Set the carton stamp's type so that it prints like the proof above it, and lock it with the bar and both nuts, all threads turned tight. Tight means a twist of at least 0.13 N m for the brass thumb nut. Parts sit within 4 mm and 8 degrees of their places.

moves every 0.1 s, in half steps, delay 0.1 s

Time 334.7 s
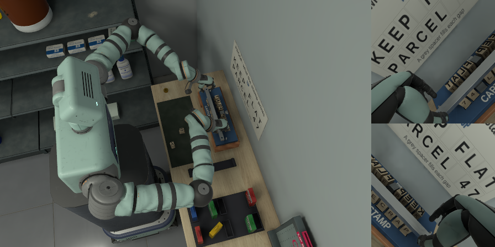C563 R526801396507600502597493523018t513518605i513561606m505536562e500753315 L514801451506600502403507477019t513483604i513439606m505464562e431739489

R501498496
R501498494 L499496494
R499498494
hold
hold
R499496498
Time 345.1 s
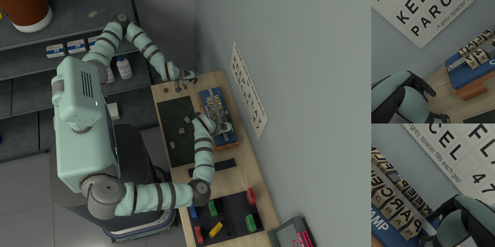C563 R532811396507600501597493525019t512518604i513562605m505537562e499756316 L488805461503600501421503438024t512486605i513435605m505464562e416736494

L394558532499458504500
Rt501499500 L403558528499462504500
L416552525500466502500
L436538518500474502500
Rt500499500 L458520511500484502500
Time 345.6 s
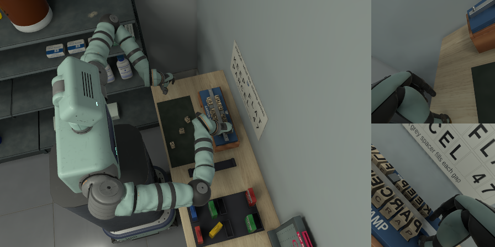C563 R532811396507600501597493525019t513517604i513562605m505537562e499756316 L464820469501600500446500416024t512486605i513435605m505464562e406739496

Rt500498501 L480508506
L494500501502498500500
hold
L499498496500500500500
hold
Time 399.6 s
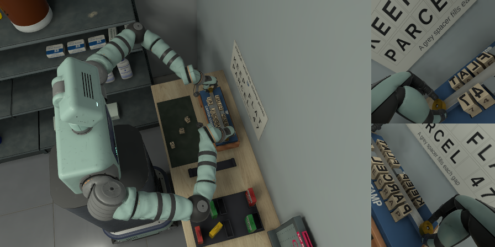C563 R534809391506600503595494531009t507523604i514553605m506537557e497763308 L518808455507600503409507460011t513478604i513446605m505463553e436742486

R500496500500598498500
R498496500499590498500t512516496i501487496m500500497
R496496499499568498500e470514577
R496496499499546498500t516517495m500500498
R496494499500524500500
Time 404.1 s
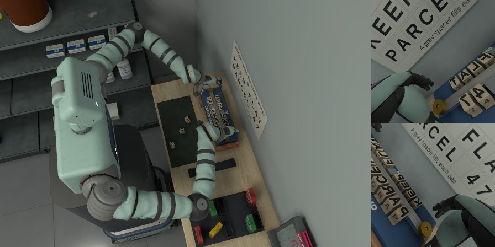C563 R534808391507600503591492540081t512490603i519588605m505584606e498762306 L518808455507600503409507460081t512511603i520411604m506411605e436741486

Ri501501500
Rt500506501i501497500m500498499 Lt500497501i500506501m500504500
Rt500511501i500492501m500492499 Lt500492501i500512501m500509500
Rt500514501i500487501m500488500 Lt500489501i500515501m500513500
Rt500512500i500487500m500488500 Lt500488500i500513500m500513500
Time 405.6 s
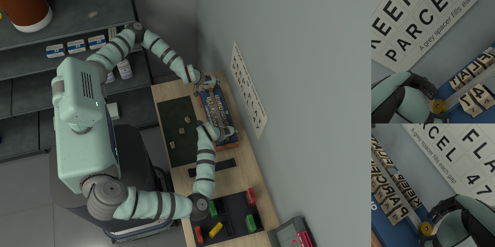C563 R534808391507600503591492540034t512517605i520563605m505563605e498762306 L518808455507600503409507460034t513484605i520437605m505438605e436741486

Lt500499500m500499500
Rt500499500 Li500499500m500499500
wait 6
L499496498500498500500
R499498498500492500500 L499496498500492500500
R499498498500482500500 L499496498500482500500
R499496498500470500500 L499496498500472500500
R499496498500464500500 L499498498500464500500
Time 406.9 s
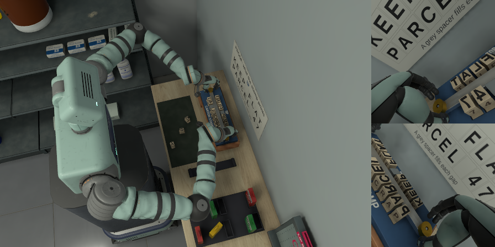C563 R534808391506600504587493549034t512516605i520563605m505563605e498761303 L518808455506600504413507451035t513484605i520437605m505437605e438743484

R499496496500468500500 L499496498500468500500
R499498498500476500500 L499496496500478500500
R499498498500488500500 L499498498502488500500
R496496499
hold
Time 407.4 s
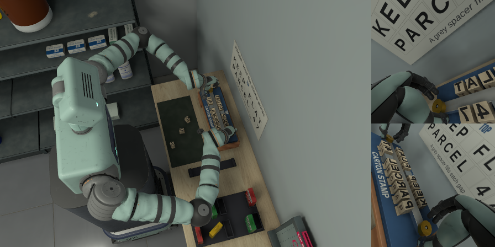C563 R534808390506600505574493567034t512516605i520563605m505563605e499758300 L518808455505600505425507434035t513484605i520437605m505437605e441745482

hold
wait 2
R499498498 L496496499
R498500500
hold
hold
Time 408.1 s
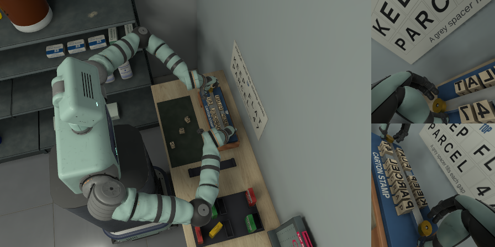C563 R534808391505600505574493566034t512516605i520563605m505563605e499759300 L518808455505600505425507434035t513484605i520437605m505437605e441745482

hold
R496498499t500505500i500495500m500495500 L498500501t500495500i500505500m500505500
R494502500e503496503 L497502503
Rt500505500i500495500m500495500e503496503 Lt500495500i500505500m500505500
Rt500505500i500495500m500495500 Lt500495500i500505500m500505500
Rt500504500i500495500m500495500 Lt500496500i500505500m500505500
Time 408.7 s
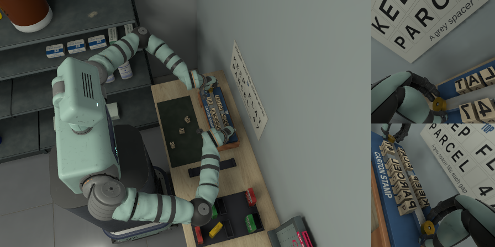C563 R533809391505600505575493566025t513520605i520558605m505558605e499758301 L518808456505600505425507434025t513480605i520442605m505442605e441745482

Rt500499500i500495500m500495500 Lt500501500i500505500m500505500
Ri500494500m500495500 Lt500501500i500506500m500505500
Rt500502500i500499500m501500500 Lt500497499i500501499m500501499
R499498498500506500500t501512497i499495498m500497498 L499498498498506500500t501487497i499504498m500503498
R499496498500514500500t502521494i499492496m500493496 L497496497499514498500t502479494i499507498m500506497
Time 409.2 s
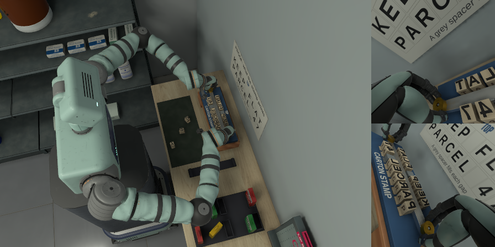C563 R533809391505600505575493566021t512520605i520553606m505554606e499758301 L518808456505600505425507434020t513480605i520447605m505447605e440745483

R499496498500528500500t503525491i498489496m499490495 L496496499500526498500t502475492i498510497m499510496
R498496500500538500500 L498496500500538500500i498511496
R498496500500544500500t503523492i498489496m500489495 L500496500500544500500t501480493i498511496m499509496
R500496500500546498500 L500496500500546500500t501479493i498512496
R500496498500546498500 L498496500500548500500t500477491m500508496
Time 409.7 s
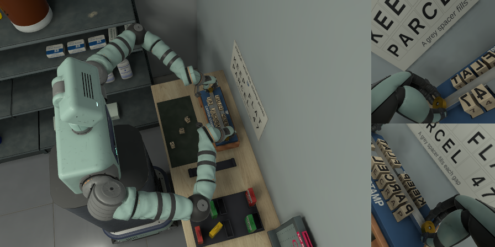C563 R533809391506600503590493543016t511524604i520552605m505553605e498762305 L518809456506600503410507457017t514477604i520447605m504448605e435743486

R499496498500546500500 L500496498500548500500t498477492i499512496m501508497
R499496498500548500500 L500496498500546500500e490478508
R498496500500548500500t508522492 L499496498500546500500t494478492i499513496
R498496500500544500500e486508548 L499496496500546500500
R499494498500540500500 L499496496500544500500t491478491m500506497
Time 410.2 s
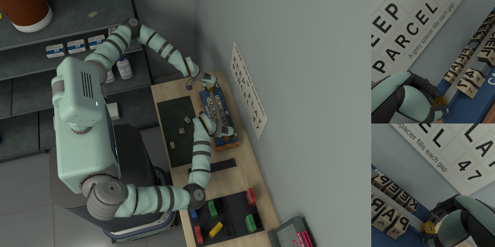C563 R533809391506600500600494496016t508524604i520551604m506554605e493767319 L518809456507600500400507503015t520476604i520446606m505450604e431736489

R499494498500532498500t511522492i498492497m498488495 L499496496500532500500
R499496498500520498500 L500496494500520498500t489478492i498514495
R499496498500510500500 L498496493500512498500
Rt512522492i498491497 Lt487479492
hold
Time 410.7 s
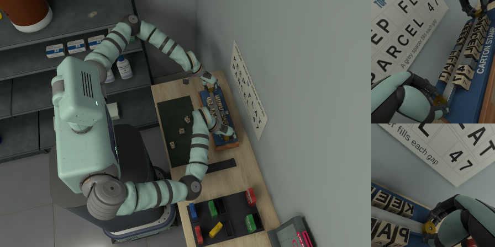C563 R533809391507600498597493476016t508524604i520551604m505554605e491769324 L518809456507600498403508524015t521475604i519445606m504450604e432734489

Lt486479491m501505498
Rt510517495i499493498m500490496 Lt493484495i499511497m500504499
Rt504506499i499498499m500497499 L499494496t496495499i500504499m500501500
R500494498t500499500i500501500m500501500 Lt500501500i500499500m500499500
Rt500499500i500502500 Lt499501500i500499500m500498500
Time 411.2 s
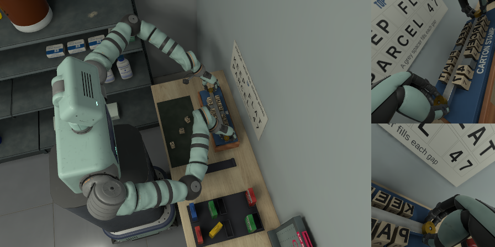C563 R533809391507600499597493476017t507523604i520551605m505554605e491769324 L518808456507600498403508524016t521476604i519445606m504451604e432733489

R499494498500500500500t501499500i500502500m500502500 L497496495502498500500t499502500i500498500m500497500
R497494495500486500500t502499500i500503500m500502500 L497496495501486502500t498502500i500497500m500496500
R497496495500468500500t503495500i500506500m500506500 L497496495500470502500t497506500i500494500m500491500
R499496496500442500500t505493500i500508500m500506500 L498496493500442500500t494507500i500494499m501487500
R499496496500418500500t504495500i500507500e532466423 L497494495500418498500t494505500m501490501e515536489
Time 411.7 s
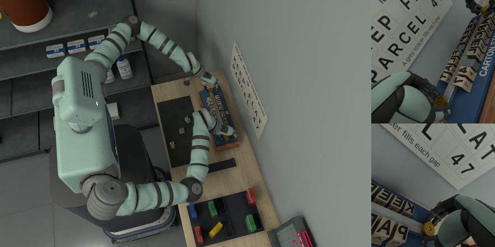C563 R533809391507600499600493493026t508519604i520556605m505559605e494767317 L518808456506600499400506507026t520480604i519440606m504444604e432737489

R497496495502408500500 L500492498502408499500t494502500m501495501
R497496495502410500500t502500500i500503500 L501494496502410499500
R499494498502430500500i500502501 L499496498502430499500
R500494498502454500500 L498496500502454499500t499500500
R498496500502478500500 L496496499502478500500t499500500
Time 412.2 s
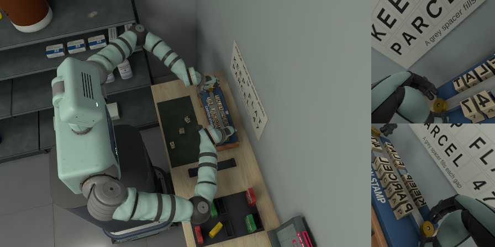C563 R533808391506600504578493562034t512516604i520563605m505562605e499759301 L518808456506600504422507438034t514484604i520437605m505437605e440745483

R496496499500494500500 L496496499
hold
L499498498500500500500
Rt500502501i500496500m500497500 L499498498t500497500i500502500m500503500
R500500498t500504501i500494500m500495500 L499500498t500495500i500504500m500505500
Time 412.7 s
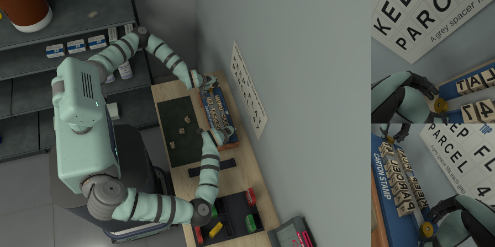C563 R533808391505600505575493566034t512516604i520563606m505562605e499758300 L518808456505600505425507434034t513484604i520437605m505437605e441745482

R498502500t500505500i500494500 L497502497m500505500
Rt500506500i500494500m500495500 Lt500496500i501504500m500505500
Rt500506500i500494500m500495500 Lt500496500i501503500m500505500
R499498498t501500500i500493500m500495500 Lt500496500i500504500m500505500
Rt500499500i500493500m500495500 Lt500498500i500504500m500505500
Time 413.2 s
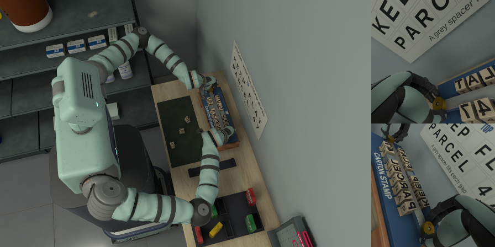C563 R533809391505600505575493566021t513521605i521554606m505555605e499759300 L518808456505600505425507434021t513478605i520443605m505445605e441745482

Rt500502499i499497499m500499500 Lt500501500m500505500
Rt500510498i499495498m500497499 Li500504501m500500499
R499498498500506500500m500498498 L499496498500506500500t500494499i500501500m500502499
R499496498500514500500t501511498i499494498m500497498 L499496498500514500500t501484496i499504499m500506497
R498496500500526500500i499493498m500496498e500504516 L498496500500526500500t502478493i499507497m500510496
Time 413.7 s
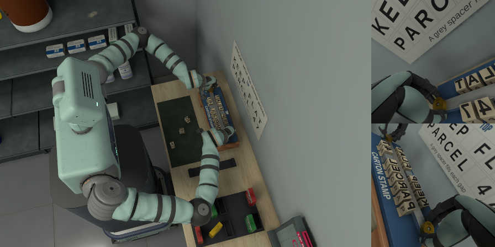C563 R533809391505600505578493562019t513521605i521552606m505553605e499760301 L518808456505600505422507438018t513477605i520446605m505447605e440745483

R498496500500538500500t501512497 L498496500500538500500e482484514
R498496500500544500500t501513497m500494498 L500496500500544500500t501480493i499508497m499510496
R500496500500546500500t503514497i498494498 L500496498500546500500t499478493i498510497m499511496
R500498498500546500500t505514496i498493498m499493497 L500496498500548498500t497477492
R500496498500546500500t507516496m499492497 L500496498500548500500
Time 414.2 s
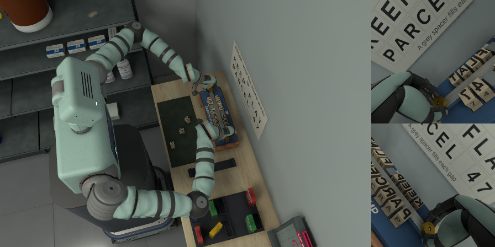C563 R533809391506600502596493527017t508523604i520550605m506554605e497763309 L518808456507600502404507473016t519476604i519446605m504450605e433741487

R500496498500548498500t508517496 L501496496500548500500t494477491i499511496m501508496
R501498496500548498500t510518495i499493497m499491496 L501496494500548500500
R499496496500546500500t512519495m499490496 L500496494500546500500t492478491i499512496
R500496494500542500500t513520494e486506546 L500496492498542500500t490478491i499513496m501506497e509472498
R500496494500532500500t513522493i498493498m499486495 L500496490500532500500t488479492
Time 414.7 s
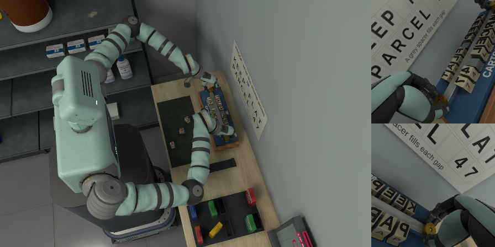C563 R534809392506600499599494485015t506524604i521548604m505555605e493768321 L518809457507600499401507515013t523474604i520444605m504452604e432734489

R500496494500520500500t514523492m499485494 L500494490500520500500t486479492m501504498
R500496494500510500500 L499494489500510500500t484479492
Rt516524491i497492497m499484493
R500496494500502498500
hold
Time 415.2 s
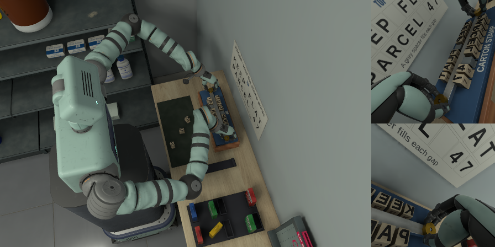C563 R534809392506600499597493476014t506524604i521547605m505555606e492768324 L518809457507600499403507524013t523474604i520444605m504453604e432733489

R500496492500502500500t517525491
Rt513519494i498494498m499488495 Lt490483494i499510497m500502499
Rt505507499i499497499m500496499 L499494487t495495499i500503499m500501500
Rt499500500i500499500m500501500 Lt500501500i500499500m500499500
R500496494t500499500i500500499m500502500 L499494489t499501500m500498500
R500496494500498500500t501499500i500502500m500502500 Lt498502500i500498500m500497500
R498496493500486500500t502498500i500503500m500503500 L498494491500488502500t498502500i500497500m500496500
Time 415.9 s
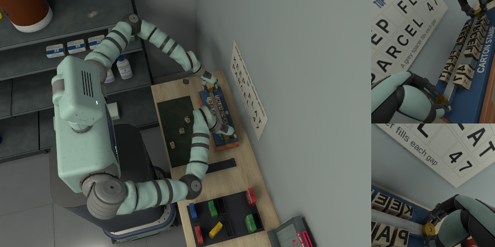C563 R534809391507600499597493476018t504522604i521549605m506556606e492768323 L518808456507600499403507524016t525476604i520443605m504453604e432732489

R497496495500468500500t503496500i500508500m500506500 L498494491500468502500t496505500i500494500m501490501
R499496496500440500500t506492500i501514500m500507500 L498496491500440500500t492508500i500494500m501484501
R499494496500418500500t505495500i499513499m500505499 L498496493500418498500t491507500i500496500m502484501
R497496495502408500500t505498500i499507500m500502499e529462418 L499494498500406498500t492504500i500499500m501492500
R497496497502408500500 L500494498500408498500t495501500m500499500
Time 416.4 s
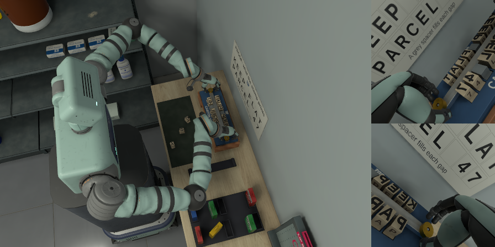C563 R534809391507600501597493525035t510515604i521563605m506563606e498762307 L518808455506600502403506475035t517484604i520437605m505436605e435741487

R499494498502428500500 L500496498502430499500m500502500e547518470
R499494498502452500500i500499500 L499496498502454499500
R496496499502476500500 L497496497502476500500
R496496499
L498496500
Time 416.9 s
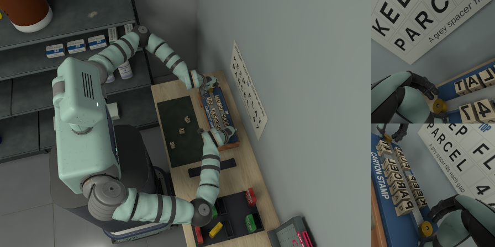C563 R534808391505600505575493566035t512516604i520563605m506563605e499758300 L518808455505600505425507434035t513485604i520437605m505437605e441743482

L498496500
Rt501502500i500498500m500498500 Lt499498500i500503500m500502500
R498500500t501504500i500496500m500495500 L498500500t499496500i500505500m500504500
R496504499498498500500t500504500i500496500 L496504499500498500500m500504500
R496502499t500504500i500496500m500495500 Lt500496500i500505500m500504500
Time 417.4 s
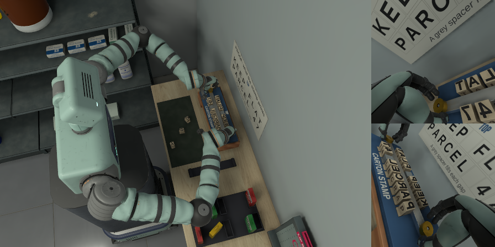C563 R534809391505600505574493567028t513518604i520560605m506559605e499758300 L518808456505600505426507434028t513482604i520441605m505440605e441744482

R498498500500500500500t500504500i500496500m500495500 Lt500496500i500505500m500504500
Ri500496500m500495500 Li500505500m500504500
Rt500499500i500496500m500495500 Lt500497500i500505500m500504500
Ri500496500m500495500 Lt500501500i500503500m500504500
Ri500496500m499500500 L498496500500502498500i500500499m500504500
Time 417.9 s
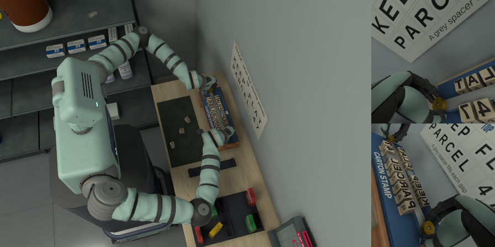C563 R534809391505600505574493567022t513520604i520554605m506553606e499758300 L518809456505600505426507433021t513479604i520446606m505446605e441744482

R498496500500506500500i500496500m500501500 L498496500500508498500m500504500
R497496497500516500500t500501500i499500500m500499499 L499496498500514500500i500499500m500505500
R497498497500528500500t501510498i499497499m500494498 L499496498500526500500t500494499i499503500m500501499
R498498500500536500500t502518495i498493497m499490496 L497496497500538500500t501487498i499507499m500504498
R498496500500542498500t502523493i498489496m499487495 L496498499500544500500t501486497m500504497
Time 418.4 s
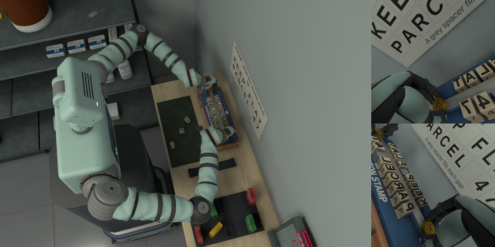C563 R534809391505600504584493554019t513521604i520552605m505553605e499760302 L518808456506600504416507446019t513479604i520447605m505448605e439743484

R499496498500546498500 L498496500500546500500t500490498
R499496498500548500500t504521493e492512539 L499496498500546500500t498488497i499507498m500506498
R500496498500548500500m500487495 L499496496500546500500t497486496i499509497m500506498
R501496496500548500500t508521493m500487494 L499496496500546500500t497484495i499510497
R499496496500546500500 L499496496500548500500t497482494i498512496m500507497
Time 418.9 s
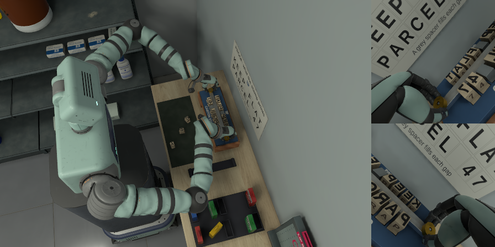C563 R534809391506600501599493509016t506523603i520549604m506553606e496765314 L518809456507600501401507490017t517477604i520446606m505450605e432738488

R499496496500546500500 L499496496500546500500t496480493i498513496
R500496494500542498500t513522493i499493498m498486493 L497496495500542500500t494480493i498513495
R500496494500532498500 L498496493500532500500
R498496493498522500500 L498496493500522500500t491481493
Rt515522493m497485493
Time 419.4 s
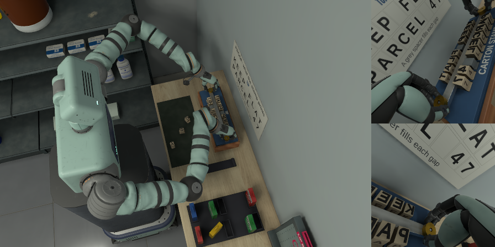C563 R534809391507600498597493477015t506523603i521548604m507554606e492769323 L518809456507600498403507523015t521476604i520446605m505451604e432733489

Lt488481493
Rt516522492m497484492
Lt486481493m500504498
Rt513517495i498495498m499488495 Lt494486496i499510497m500503499
R500494494502502500500t504505499i499498499m501496499 Lt496495499i500503499m500501499
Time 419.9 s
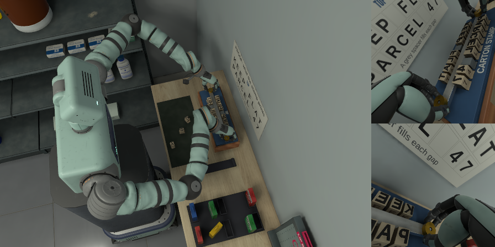C563 R534809391507600498597493476015t506524603i521549605m504553605e491769324 L518809456507600498403507523015t521476604i520446605m505451604e432733489

Rt500499500i500501500m502501500 L498494491t500501500i500499500m500499500
Rt500499500i500501500m501502500 Lt499501500i500499500m500498500
R499494496500498500500t501498500i500502500m500502500 L496494493500500500500t499502500i500498500m500497500
R497496495500486500500t501498500i500503500m500502500e511488488 L496494493500488500500t499502500i500498500m500496500
R497496495500468500500t503495500i500508500m500506500 L496496491502468500500t497506500i500494500m501491501
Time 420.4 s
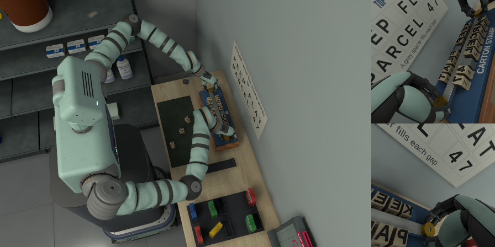C563 R534809391507600499598493480021t505520603i521551605m506556606e492768322 L518808456507600498402507520019t522478604i520443606m504450604e432733489

R499494496500442500500t505493500i501513500m500507499 L498496491502442500500t495506501i500494500m501486501
R499494496500418500500t505496501i499511501 L500494494500418500500t494504501m502485501e517534488
R497496495502408500500t505499501i499506501 L501492496500406498500t494502500m501491500
R499496496502410500500 L500492498503408497500m500499500
R499494498502430500500i499499500 L500494500502430499500t497500500
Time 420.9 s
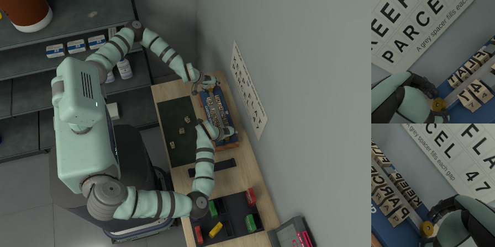C563 R534809390506600503591493542035t511515604i521563606m506563605e497762307 L518808455506600502409506458035t515484605i520438606m506435605e435740486

R498494500502454500500 L500494500502454499500
R498496500502476500500e507484489 L498494500502476499500
R498496500
hold
R499496498500500500500
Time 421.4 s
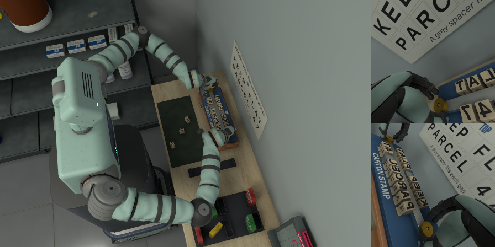C563 R534808391505600505574493566034t512516604i520562606m506563605e500758300 L518808455505600505425507434034t513484605i520437606m505437605e441744482

Rt501503500i500497500m500498500 L499498498t500497500i500504500m500502501
R498500500t501505500i500494500m500495500 Lt500495500i500506500m500504501
R496500501 L498500500t500495500m500505500
Rt500505500i500494500m500495500 L498500500t500495500i500506500m500506500
R496498499t500499500i500494500m500495500 Lt500495500i500506500m500506500
Rt500499500i500494500m500495500 Lt499500500i500506500m500505500
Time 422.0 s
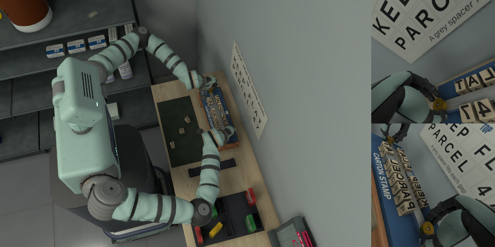C563 R533809391505600505574493566024t513520605i520556606m506557605e500758300 L518808455505600505425507434023t513479605i520444606m505443606e441744482

Ri500494500m500495500 Lm500506500
Ri500499499m500495500 Li500501499m500506499
Rt500505499i500497498m500499499 Lt500497499i500503499m500501499
R497498497500506500500t501513497i499493498m499496498 L497496497500506500500t501488497i499506498m500503498
R497496497500514500500t502520494i498490497m499493496 L497496497500514500500t502481495i499510498m500506497
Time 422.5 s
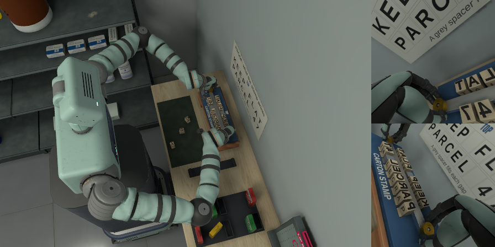C563 R534809391505600505575493566020t513520604i520552605m506553605e499758301 L518808456505600505425507434020t513479605i520447606m505447605e440744482

R499496498500526500500t502519494i498489496m499491496 L499496498500526500500i498510497m500508497
R499496498500538500500t502519494i498488496m499490496 L498496500500536500500e482484514
R500496498500544500500 L498496500500544500500t500484495
R500496498500546500500t504521493m500489495 L499496498500546500500t499481494i498511496
R499496498500548500500i497489496 L499496496500548500500t497479493i498513496m499508497
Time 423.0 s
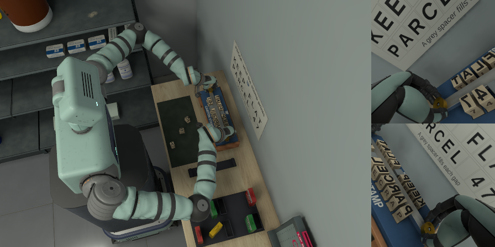C563 R533809391506600503591493540016t510522604i521549605m505553605e498762307 L518808456506600503408507460017t517477605i520448606m506449605e435741486

R499496496500548498500t507522493 L499496496500548500500t496477492i498514495m499508496
R499496496499546498500t509521493 L499496496500548500500
R499496496498546500500e488510548 L497496495500548500500t493477491
R500496494500546500500t513522493m498488495 L497496495500546500500t491478492
R500496494500544500500 L497496495500542500500
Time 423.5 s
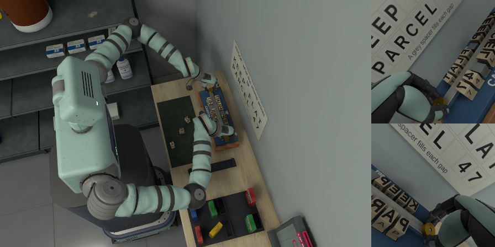C563 R533809392507600500600493502015t504523603i520548605m507554605e495766316 L518808456507600500400507499014t521476604i519447606m504450604e432737489

R500496492500534500500t515522493m498487494 L497496495500532500500t487479492i499515494e511474497
R500496490500522500500 L498496493500520500500
L498494493502512499500t485479492i499516494
Rt516522492i498494497m499486493
hold
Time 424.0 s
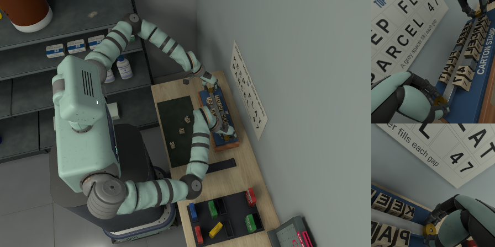C563 R534809392506600499597494477014t505524603i520546604m506554605e492768324 L518808456507600498403507524014t522475604i520447606m504451604e433732489

Rt518522492 Li498515495m501505498
hold
L498496493500502500500
Rt509511498i499496499m498492497 Lt492489497i499508498m500502499
R499494489t499500500i500499500m500499500 L496494493t500499500i501500500m499500500
Rt499499500i500501500m500501500 Lt500501500i500499500m500499500
Rt500498500i500502500m500501500 Lt499502500i500499500m500498500
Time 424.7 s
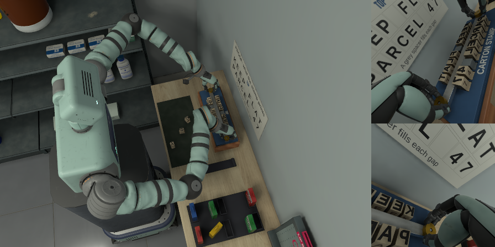C563 R534809392506600499597493477016t505523604i520547605m507556606e492768323 L518808456507600498403507524015t524476604i520446606m504452604e433732488

R499496489500494500500i500503500m500502500 L496494491500494500500t497502500i500498500m500496500
R499496489500480500500t501497500i500503500m500502500 L496494491500478500500t497503500i500498499m500495500
R500494490500456500500t503493500i499514500m499508499 L496496491501456502500t495508500i500491499m501487501
R500496490500428500500t505495501i499516500m499506500e532470432 L498496491502430500500t494506500i500493499m501485500
R500496492500410500500t506497501i499516500m499504500e532462419 L501494494500412498500t493504500m502487500
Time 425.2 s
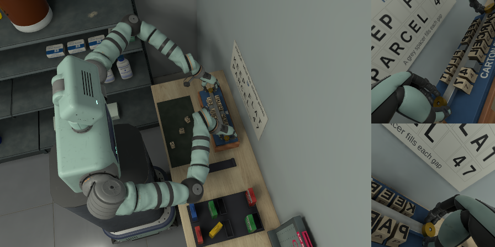C563 R534808391507600500600493500028t506518604i520555605m507561605e496765314 L517808455506600500400506500028t520482604i520440606m504443605e433737488

R499496496500406500500i500506500m499500500e523462423 L502494499500404498500i500499500m501496500
R498496500502418500500t503500500i500500501 L500496502500418498500t496500500m501501501
R498496500502440500500 L498496501502442499500
R496494499502464500500 L496496499502466499500
Ri500499500 L498496500502486499500
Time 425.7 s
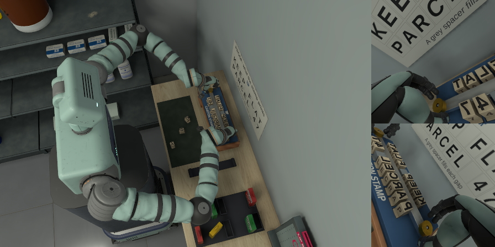C563 R534808390506600504577493564034t512516604i520564606m506563605e499758300 L518808455505600504423507436035t513484604i520437605m505437605e441744482

hold
L499496498
hold
R498498500t500504500i500495500m500495500 L499498498t500496500i500505500m500505500
R498502500 L499500498
R498502500500498500500t500504500i500495500m500495500 L498502500t500496500i500506500m500505500
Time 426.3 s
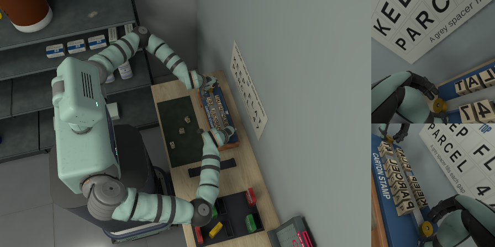C563 R534808391505600505575493566031t512517604i520561606m506560605e499758300 L518808455506600505425508434031t513482604i520439606m506439605e441744482

R498500500t500504500i500494500m500495500 L498500500500498500500t500496500i500506500m500505500
Ri500494500m500495500 Li500506500m500505500
Rt500499500i500494500m500495500 L499496498500500500500t500496500i500506500m500505500
Ri500494500m500495500 Lt500501500i500506500m500505500
Rt500501500i500499500m500499500 Lt500497499i499503499m500502499
